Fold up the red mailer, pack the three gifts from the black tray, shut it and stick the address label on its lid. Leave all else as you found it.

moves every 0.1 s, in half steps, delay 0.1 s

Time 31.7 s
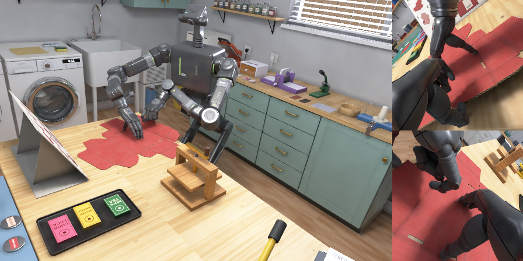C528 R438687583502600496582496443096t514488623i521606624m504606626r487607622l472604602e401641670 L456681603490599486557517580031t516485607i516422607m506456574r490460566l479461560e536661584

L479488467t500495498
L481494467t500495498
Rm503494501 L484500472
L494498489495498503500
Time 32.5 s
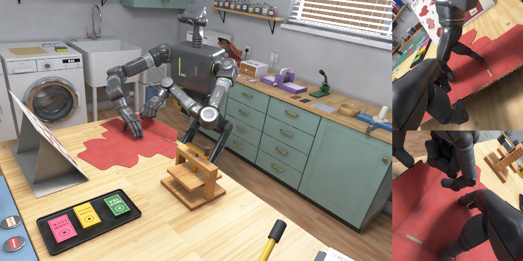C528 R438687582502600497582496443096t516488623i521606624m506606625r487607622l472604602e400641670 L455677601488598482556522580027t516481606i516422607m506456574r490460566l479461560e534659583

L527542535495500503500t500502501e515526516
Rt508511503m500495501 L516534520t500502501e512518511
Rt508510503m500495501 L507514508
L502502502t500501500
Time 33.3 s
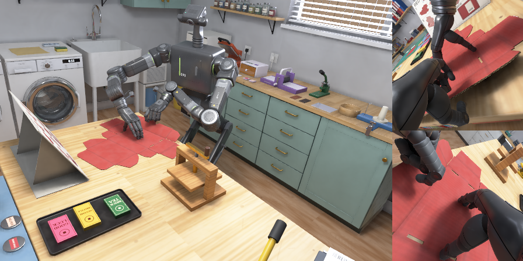C528 R438687582502600497582497444096t515487623i521606624m504606625r487607622l472604602e400641670 L459683607486597480556525579029t516484607i516422607m506456574r490460566l479461560e537663586

Rt507508502m500496502 L500504498500500502500
Rt507507502 L499512496498500502500
Rt507506502 L494514490495500503500
Rt507505501 L489508483495500503500
Rt507504501 L488502481497500503500
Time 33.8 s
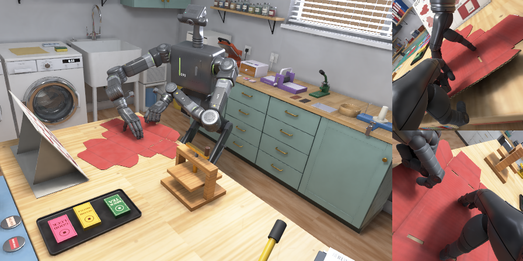C528 R438687582502600496582496444096t515487623i521606624m504606626r487607622l472604602e400641670 L459685606485596478556527579030t516484607i516422607m506456574r490460566l479461560e538663586

Rm500497501 L486494479497500503500
L484486478
L485480476
Rm500498501 L486480479
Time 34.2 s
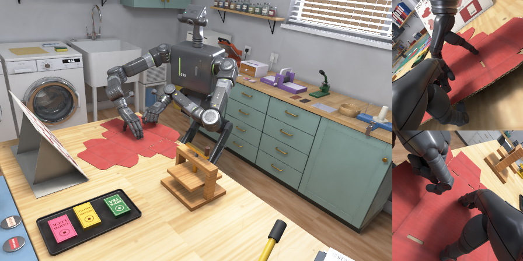C528 R438687582502600496582496444096t515487622i521606624m504605626r487607622l472604602e400641670 L456685602483596476555529578030t516484607i516422607m506456574r490460566l479461560e538662585

Rt507505501 L489482483
L489482483e492484490
L487484483
Rm500498500 L491488486
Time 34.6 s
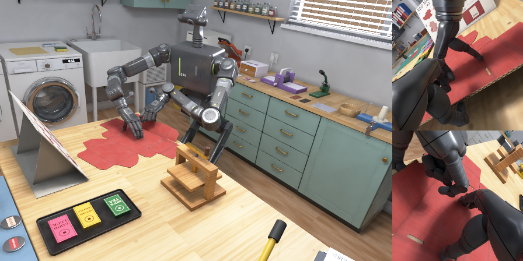C528 R438687582502600496582496444096t515487622i521606624m504606626r487607622l472604602e400641670 L454681599483596476555529578030t516484607i516422607m506456574r490460566l479461560e537660583

hold
hold
hold
hold
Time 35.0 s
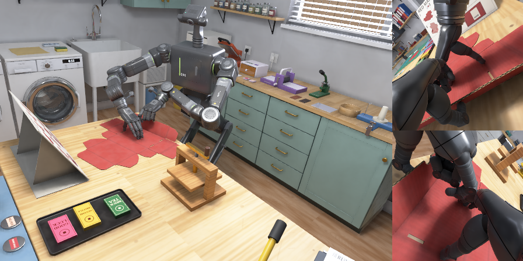C528 R438687583502600497582497444096t515488622i521606624m504607625r487607622l472604602e400641670 L452680597483596476555529578030t516485607i516422607m506456574r490460566l479461560e537659582

L502500500i500504500
Li500505500
Rt506504501 L503500503t499500500i501505500
Rm500497502 L503500503500500498500t499500500i501505500
Rt505504501 Lt500499500i501505500
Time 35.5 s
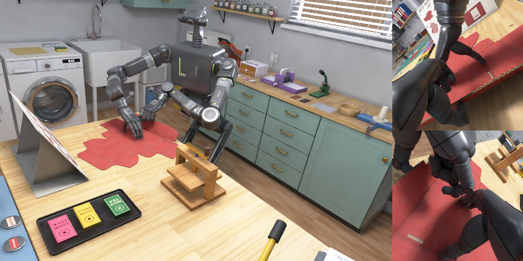C528 R438687583502600497582497444096t515487622i521606624m504606625r487607622l472604602e400641670 L453680598483596476555529578028t516485607i517427607m506456574r490460566l479461560e537659582

L503498503502500498500t500499500i500505500
Rt504504500 L503498503i500505500
L503498503t500501500i500505500
L503498503i501505500
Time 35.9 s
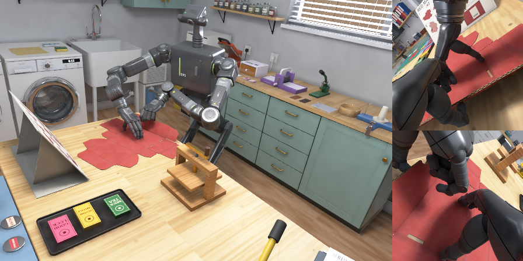C528 R438687583502600497582496443096t515487622i521606624m504606626r487607622l472604602e400641670 L453680598484596477556528578025t516485608i517434608m506456574r490460566l479461560e537659582

L503498503i501505500
L503500503502500498500t500499500i501505500
L503500503i500505500
Rm500497501 L503498503i500505500
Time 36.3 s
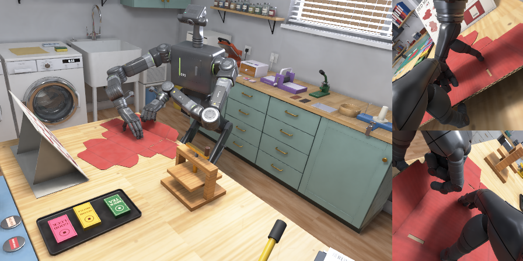C528 R438687583502600497582496443096t515487621i521606624m504607626r487607622l472604602e400641670 L454680599484596477556528578023t516486608i518440608m506456574r490460566l479461560e537660583

L503498503t499500500i500505500
L503498503502500498500i501505500
Li501505500
Rm500497500 L502498502t500499500i500501499
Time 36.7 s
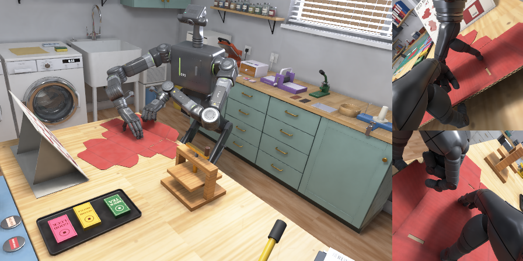C528 R438687583502600497582496443096t515487621i521606624m504607626r487607622l472604602e400641670 L454680600485596478556527579021t515487609i519445608m506456574r490460566l479461560e537660583

Lt500494500i500503498m500500498r500500499l500500499
Lt501489499i501506496m500500497r500500497l501500497
R503520505 Lt501487498i502508495m500500497
R498508498502502498500m501497501 L503502503495500503500m500500497r500500497l501499497
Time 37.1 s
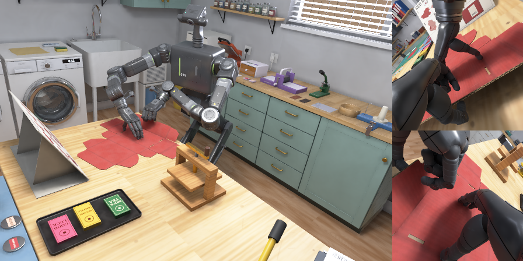C528 R438687583502600497582497443096t515487621i521606624m504607625r487607622l472604602e400641670 L454680600485596479556526579011t516480609i520451605m506457572r490460564l479461558e536660583

R491492486 L507504506490500506500t502488494i502510496m500500497r500500497l501500497
R483478467502502500500m500496502 L508506508488500510500t502488494i501508498m500500497r500500497l500500498
R477466448 L510506510488500510500t501489494m500500497r500500497l500500498
R474472433t498498501m499501500 L511506513490500508500i501507497m500500497r500500497l500500498
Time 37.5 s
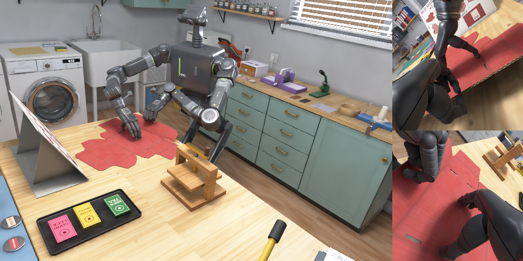C528 R436685578502600499582498443096t519491622i521606624m505604626r487607622l472604602e401640668 L455681601481594473555534577000t518470608i521456604m506456568r491460561l479461555e537661583

R473488428t497497501m499503499 L510506510492500507500i502508495m500500497l500499498
R482500451m500503499 L507504508m500500497r499499498l500499498
R493498478t498499500 L503502505498500502500
Lm500499498r500499498l500499499
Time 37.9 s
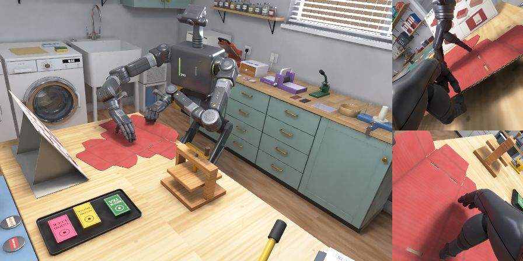C528 R431683567502600499582498443096t516488623i521606624m504606625r487607622l472604602e408636656 L456682602477592468553539575000t518469609i520454604m506456564r490459558l479460552e538662584

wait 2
Lr499498499l500499499
R502500500
R502500500 L504500499
R502500500
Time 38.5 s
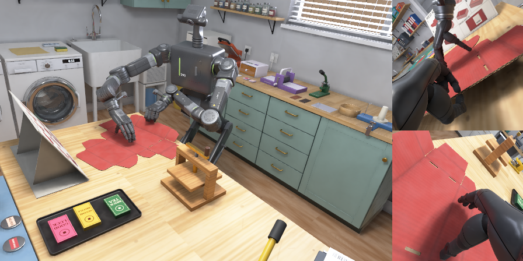C528 R431683567502600498582498442096t515487623i521606624m504606625r487607622l472604602e408636656 L456682603477592468553540575000t518469609i520454604m506455563r490457556l478458550e538662584

L502502500
hold
hold
L502498500
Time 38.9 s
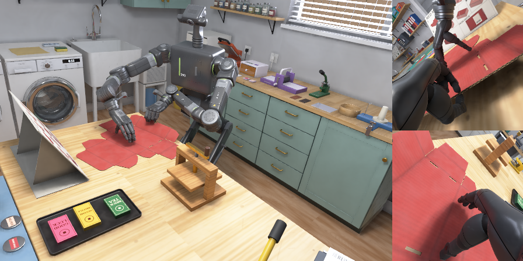C528 R431683567502600498582498443096t515487623i521606624m504606625r487607622l472604602e408636655 L456683603477592468553540575000t518469609i520454604m506455563r490457556l478458550e538662584

R498506498
R496516491 Lt499493493
R494524489
R497524493
